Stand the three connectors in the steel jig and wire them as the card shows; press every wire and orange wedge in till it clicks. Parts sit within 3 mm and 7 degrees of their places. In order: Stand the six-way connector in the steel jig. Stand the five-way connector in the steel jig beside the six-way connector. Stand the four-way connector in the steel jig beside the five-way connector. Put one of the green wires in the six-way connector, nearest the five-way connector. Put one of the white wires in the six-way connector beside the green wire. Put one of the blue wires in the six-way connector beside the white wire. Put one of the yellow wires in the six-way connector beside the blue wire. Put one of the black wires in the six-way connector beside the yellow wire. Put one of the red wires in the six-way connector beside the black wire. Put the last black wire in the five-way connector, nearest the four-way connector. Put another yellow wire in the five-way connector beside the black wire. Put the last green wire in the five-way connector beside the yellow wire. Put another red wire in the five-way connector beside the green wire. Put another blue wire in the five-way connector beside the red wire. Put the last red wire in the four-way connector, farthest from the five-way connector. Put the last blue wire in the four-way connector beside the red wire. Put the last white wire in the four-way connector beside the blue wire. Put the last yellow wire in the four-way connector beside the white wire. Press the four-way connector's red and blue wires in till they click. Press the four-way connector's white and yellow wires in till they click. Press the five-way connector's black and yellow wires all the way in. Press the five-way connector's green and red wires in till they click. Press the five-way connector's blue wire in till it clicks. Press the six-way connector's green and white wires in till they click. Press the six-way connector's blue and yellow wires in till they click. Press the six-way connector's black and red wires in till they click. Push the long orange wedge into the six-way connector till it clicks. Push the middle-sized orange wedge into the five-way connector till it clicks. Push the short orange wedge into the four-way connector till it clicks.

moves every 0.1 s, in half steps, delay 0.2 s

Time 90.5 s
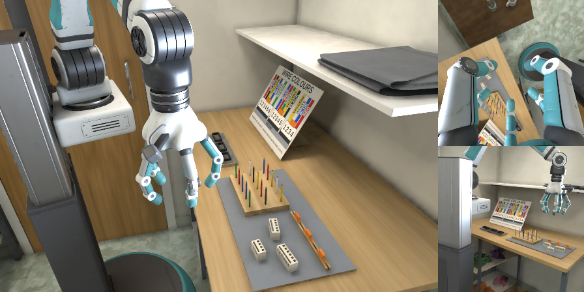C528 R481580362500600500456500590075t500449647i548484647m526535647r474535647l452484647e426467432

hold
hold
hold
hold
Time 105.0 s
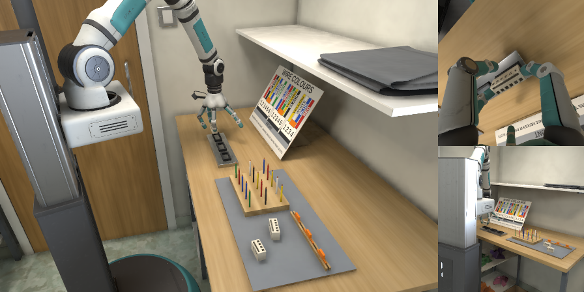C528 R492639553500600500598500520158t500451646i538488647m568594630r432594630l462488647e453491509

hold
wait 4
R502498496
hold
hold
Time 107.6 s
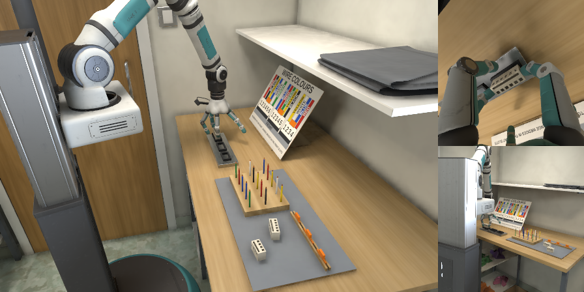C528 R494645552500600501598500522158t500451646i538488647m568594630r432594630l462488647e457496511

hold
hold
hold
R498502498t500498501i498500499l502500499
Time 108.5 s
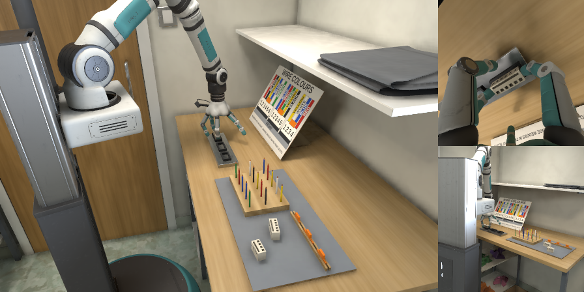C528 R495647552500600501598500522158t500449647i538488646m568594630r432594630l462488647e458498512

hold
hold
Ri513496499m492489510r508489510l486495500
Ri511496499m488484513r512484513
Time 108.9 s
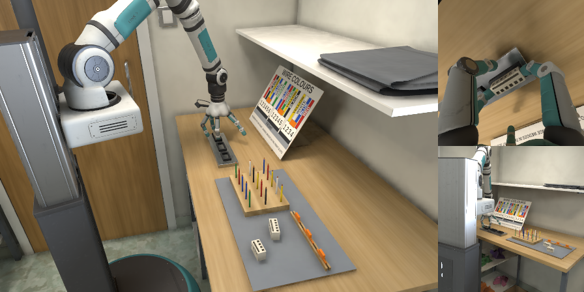C528 R495647552500600501598500522158t500449647i538488647m568594630r432594630l462488646e458498512

Ri511496498m488484512r512484512l486495500
Ri508497499m488483510r512483510
Ri502499500m487482508r513482508l499500500
Ri500500501m487482507r513482507l502501500
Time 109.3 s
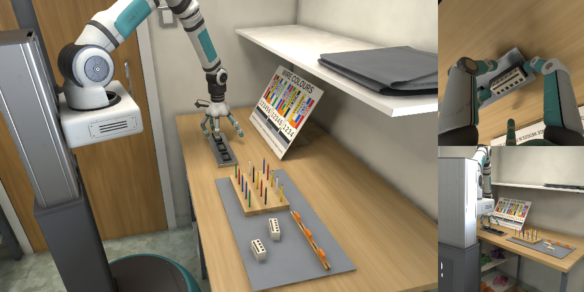C528 R494647552500600501598500522151t500449647i548484646m559581641r441581641l451484646e458498512

Ri498501501m487482505r513482505l503501500
Rm487482504r513482504
Rm487482502r513482502
Rm490485500r510485500
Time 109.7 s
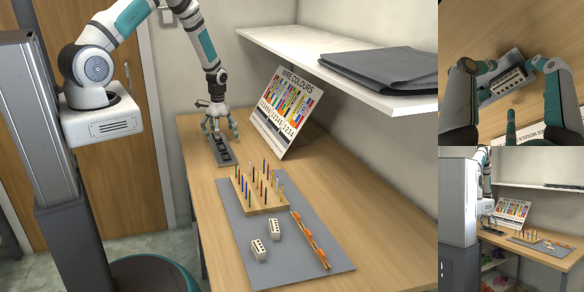C528 R494647552500600501598500522119t500449647i550484646m544561649r456561649l450484646e458498512

Rm493490499r507490499
Rm495493498r505493498
R500496498m495494498r505494498
R500484498m496494497r504494497
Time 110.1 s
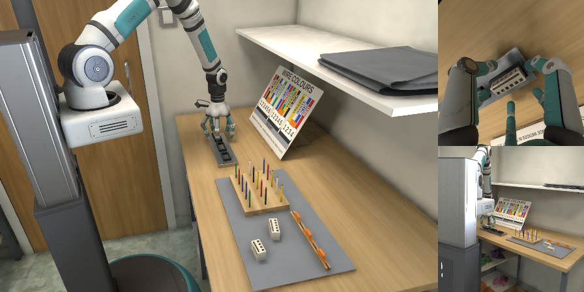C528 R494647552500600501598500522089t500449647i549484646m531543651r469543651l451484646e458498512

R500466496m496495497r504495497
R501438486
R506418471
R516426445
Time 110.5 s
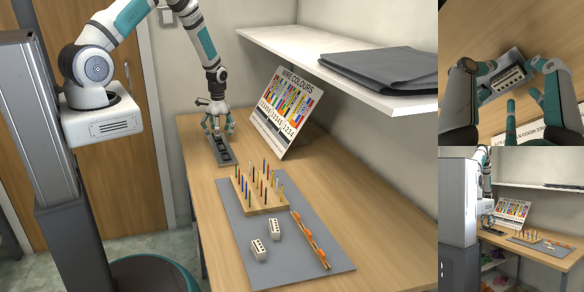C528 R495644552500600501598500522077t500449647i549484646m526536648r474536648l451484646e457496511

R521450416500502500500
R528474397500504500500
R530490393500506500500
R528498391498506500500
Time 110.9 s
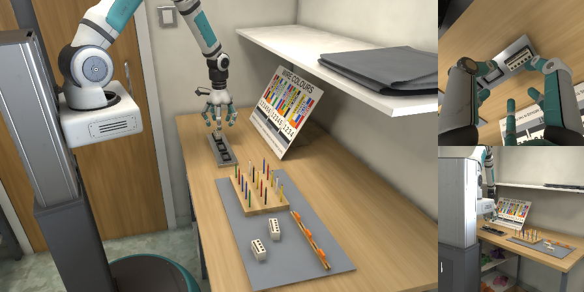C528 R498630541500600501598500521075t500449647i549484646m525535647r475535647l451484646e453484500

R528498391498506500500
R528498391498506500500
R530496391500506500500
R529498389500508500500
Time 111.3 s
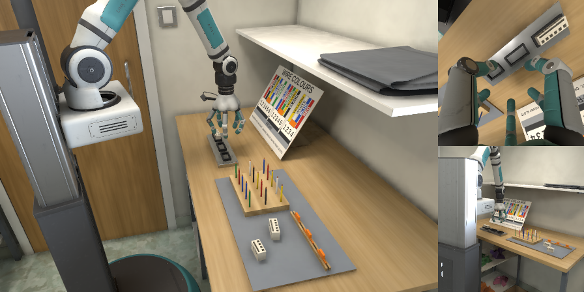C528 R504629518500600501598500517075t500449647i549484646m525535647r475535647l451484646e457480488

R529498389498508498500
R528498391498508498500
R528496393498508500500
R530498391498508500500
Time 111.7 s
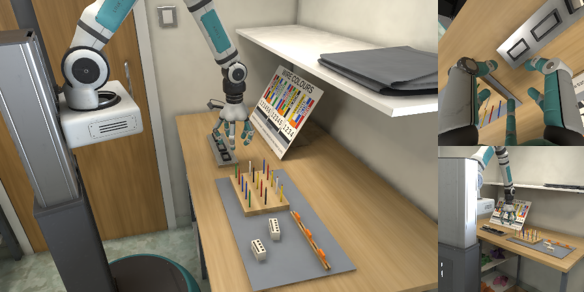C528 R511629495500600501599500512075t500449647i549484646m525535647r475535647l451484646e460479477

R530498391498508500500
R528498391498506500500
R528498391498506498500
R530498393498506498500
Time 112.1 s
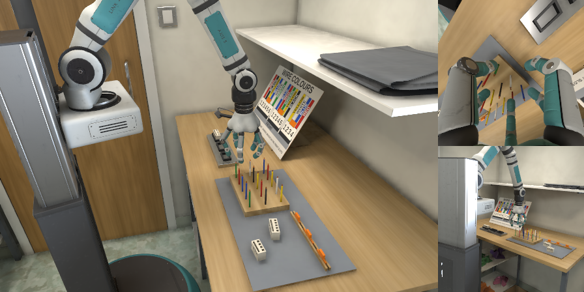C528 R517628472500600501600500506075t500449647i549484646m525535647r475535647l451484646e463479465

R528498393498506500500
R528498391498506500500
R528498391
R530496393498502498500
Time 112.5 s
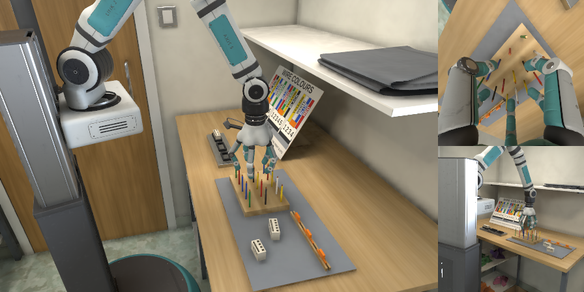C528 R523628449500600501600500502075t500449647i549484646m525535647r475535647l451484646e466481453

R528498393
R528506395500502500500
R526518400
R520542422
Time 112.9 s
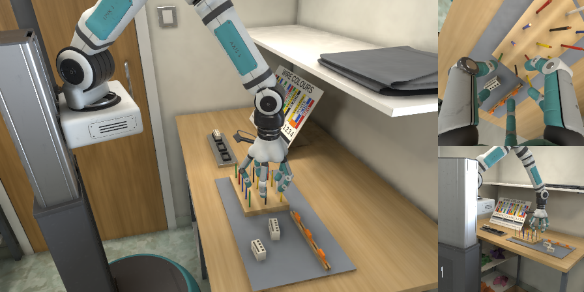C528 R530628425500600500600500500075t500449647i549484646m525535647r475535647l451484646e468486442

R512562447
R506556475
R501534492498500498500
R498514500
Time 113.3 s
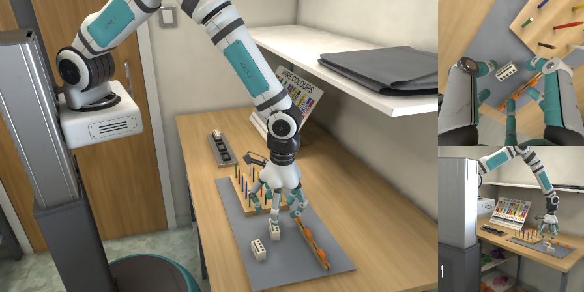C528 R535637408499600501600501499075t500449647i549484646m525535647r475535647l451484646e474496432

R496502502
hold
hold
hold
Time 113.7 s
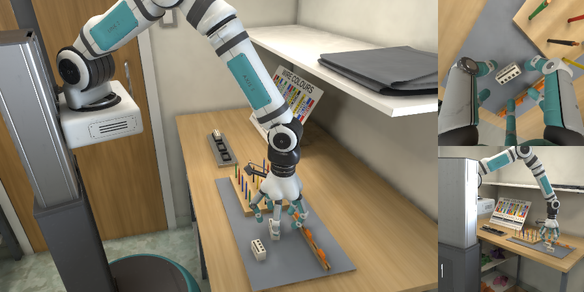C528 R535642407500600501600500499075t500449647i549484646m525535647r475535647l451484646e476499431

hold
hold
R496498502
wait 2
R498496502
hold
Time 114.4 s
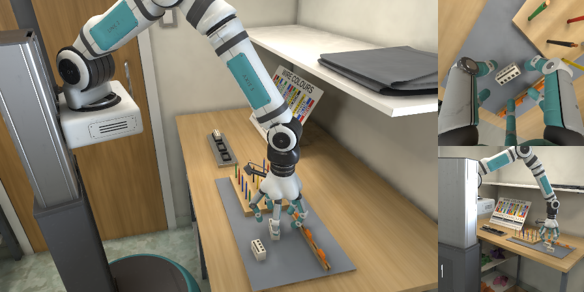C528 R535642407500600500600500499075t500449647i549484646m525535647r475535647l451484646e476499431

R496498500
R496506498
R498514498
R498522498
R498526500
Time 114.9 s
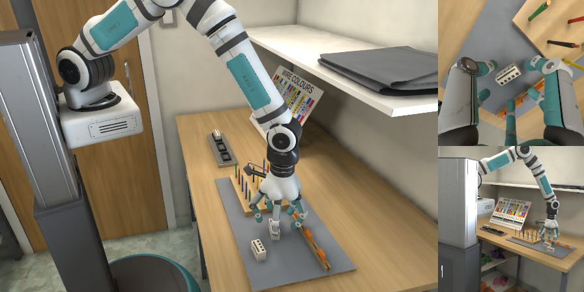C528 R535643407500600500600500499075t500449647i549484646m525535647r475535647l451484646e476499431

R496524500
R498518500
R498508500
hold
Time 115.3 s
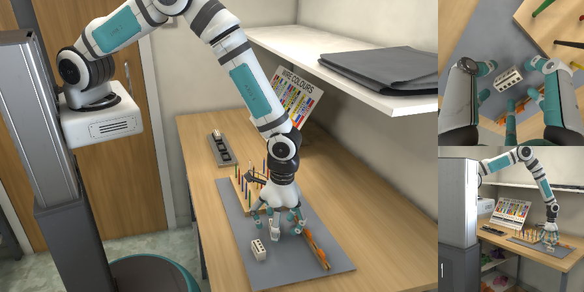C528 R535648407500600500600500499075t500449647i549484646m525535647r475535647l451484646e478503430

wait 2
Ri497501501l504501501
hold
Ri496501501l504501501
Ri495502501l505502501
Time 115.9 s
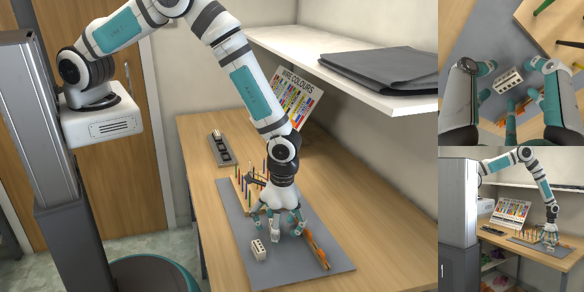C528 R535649407500600500600500499075t500449647i548484647m525535647r475535647l452485647e479504429

Ri495502500l505502500
Ri495502500l506502500
Ri494502500l506502500
Ri494502500l506502500
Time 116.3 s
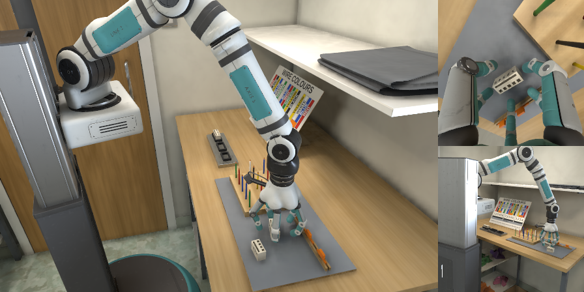C528 R535649407500600500600500499075t500449647i543486648m525535647r475535647l458486648e479504429

Ri494502500l506502500
Ri494502499l506502499
Ri494502499l506502499
Rl504501499
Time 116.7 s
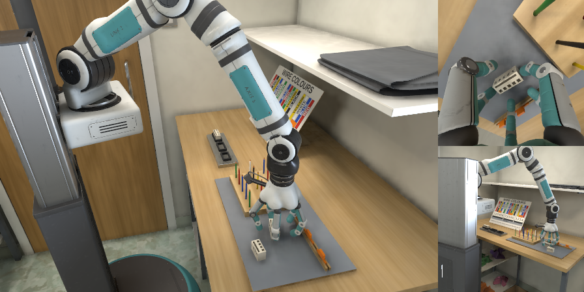C528 R535649407500600500600500499075t500449647i536488647m525535647r475535647l464489648e479504429

R496496500i495501499l505501499
R496484500i494501499l507501499
R498466502i493500499l507501498
R497436510l508501498
R492414523500498500500i491500497l508500497
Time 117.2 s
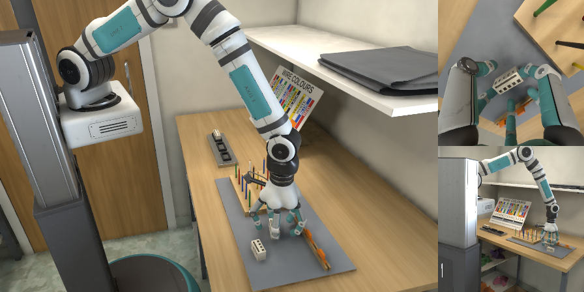C528 R535648407500600500600500499075t500449647i534490647m525535647r475535647l467490647e478503430

R485406543i491500497
R479416564500496500500
R475440584
R470464597500496502500
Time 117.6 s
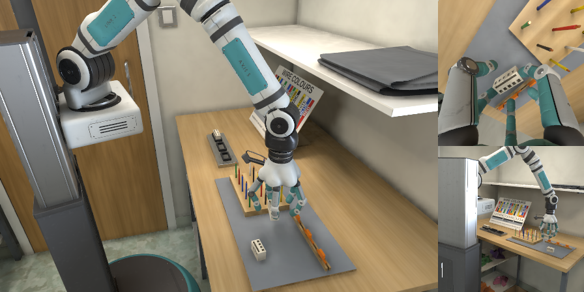C528 R534632412501600500600499500075t500449647i533489647m525535647r475535647l467490647e471491435

R468484603500494502500
R466496605500492500500
R466502607502492500500
R466502607502494500500
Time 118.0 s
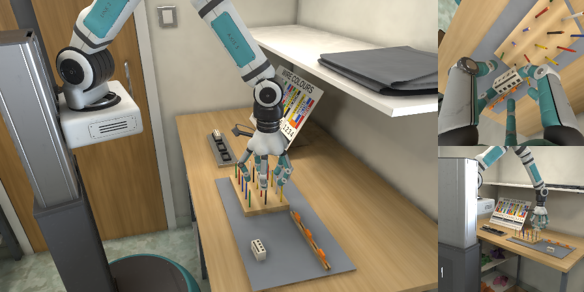C528 R528623431500600500600500504075t500449647i533489647m525535647r475535647l467490647e465481446

R468504607502494500500
R468504605500492500500
R468502605500492500500
R466502607502492502500
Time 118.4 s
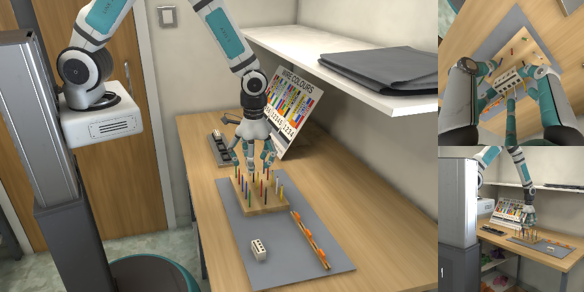C528 R521624455500600500600500509075t500449647i533489647m525535647r475535647l467490647e462478457

R466504607502492502500
R468504605502492500500
R468504605502494500500
R468502605502494500500
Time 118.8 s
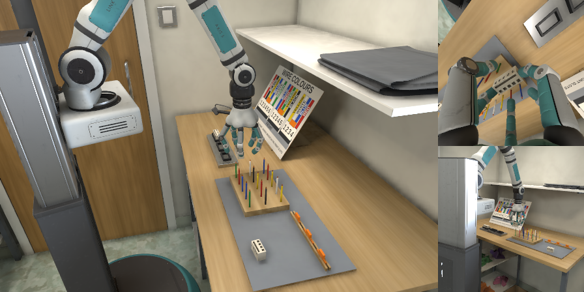C528 R514625478500600499599500515075t500449647i533489647m525535647r475535647l467490647e460477468

R468502605502494500500
R468504605
R468504605502498500500
R470506603
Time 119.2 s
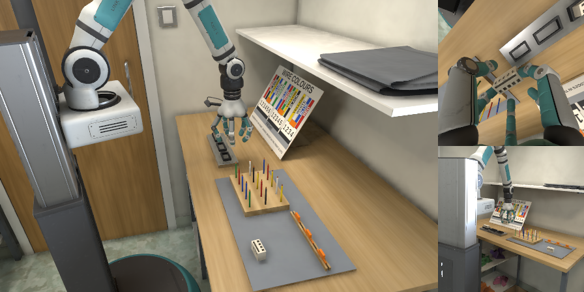C528 R507626501500600499598500520075t500449647i533489647m525535647r475535647l467490647e457477480

R473514592
R478528576
R486552545
R493568519
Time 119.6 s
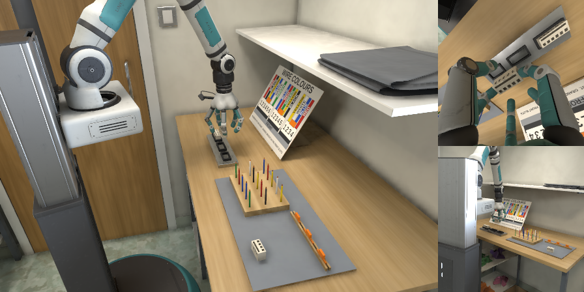C528 R501628523501600499598499520075t500449647i533489647m525535647r475535647l467490647e455480491

R498556502
R500532496
R500512496
hold
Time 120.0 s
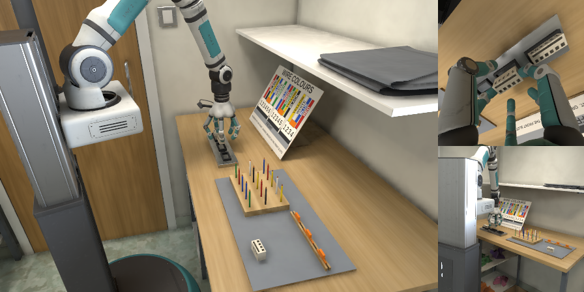C528 R499641530500600499598500520075t500449647i533489647m525535647r475535647l467490647e460489499

hold
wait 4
R502498496
hold
hold
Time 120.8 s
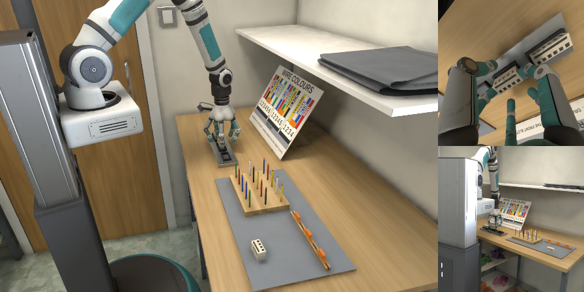C528 R499642530500600500598500520075t500449647i533489647m525535647r475535647l467490647e460490500

hold
R500502496
R500504496502502502500
R500504496
R500504496
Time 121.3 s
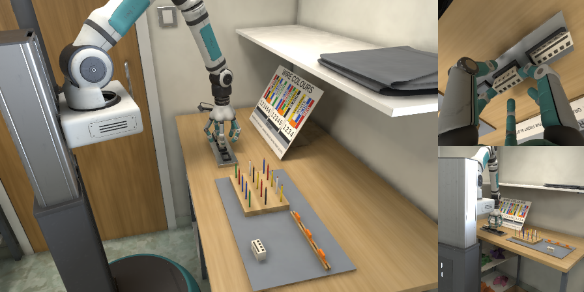C528 R499643529500600500598500520075t500449647i533489647m525535647r475535647l467490647e461490500

R498506498
R498506498
R498506498
R500506498
